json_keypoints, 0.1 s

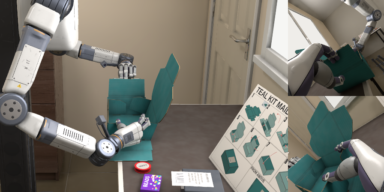R 326 -131 76, 1 100 -8, 97 1 22, 79, tips 24 5 127, 24 98 126, 9 101 126, -10 41 60, -21 41 54. L 312 174 111, 0 -79 -61, 0 61 -79, 44, tips 15 -17 124, 24 -76 125, 6 -75 125, -10 -41 66, -22 -39 60. Base. Camera 240 -1583 720, 9 93 -35, 100 -8 3
{"right": {"points": [324.8, -250.6, 85.0, 277.9, -131.3, 64.8, 374.5, -130.7, 86.8], "thumb": [24.1, 5.2, 127.0], "index": [23.9, 97.7, 126.3], "middle": [9.3, 100.8, 125.6], "ring": [-9.5, 41.2, 59.7], "little": [-20.9, 40.6, 54.3]}, "left": {"points": [312.6, 268.9, 184.4, 312.5, 194.0, 85.3, 312.4, 154.5, 135.9], "thumb": [15.2, -16.6, 123.9], "index": [23.7, -76.5, 125.4], "middle": [6.4, -74.9, 125.5], "ring": [-9.8, -40.6, 65.9], "little": [-21.5, -38.8, 59.9]}, "base": [0.0, 0.0, 0.000]}

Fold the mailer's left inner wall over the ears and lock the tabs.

{"right": {"points": [321.5, -250.5, 79.2, 271.8, -131.4, 59.0, 373.2, -130.6, 78.5], "thumb": [15.0, -0.3, 125.8], "index": [24.0, 98.0, 126.2], "middle": [6.2, 99.1, 125.9], "ring": [-9.7, 40.9, 59.9], "little": [-20.5, 40.6, 54.1]}, "left": {"points": [312.3, 242.6, 190.4, 312.4, 167.8, 91.1, 312.3, 128.0, 142.3], "thumb": [15.3, -17.4, 123.9], "index": [23.7, -75.9, 125.4], "middle": [6.5, -75.7, 125.4], "ring": [-9.9, -40.6, 65.5], "little": [-21.3, -38.8, 60.0]}}
